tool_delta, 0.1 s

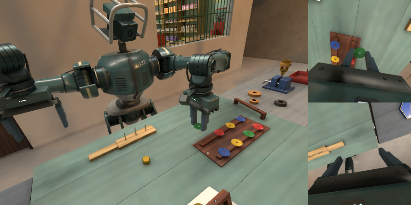R -356 250 357, 0 100 -1, -91 0 -42, 110. L 126 330 429, 1 100 0, -52 0 85, 35. Base. Camera 415, -4 47 88, 100 10 0

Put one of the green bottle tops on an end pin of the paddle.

R500500500 L536546488500500500494 B500500500
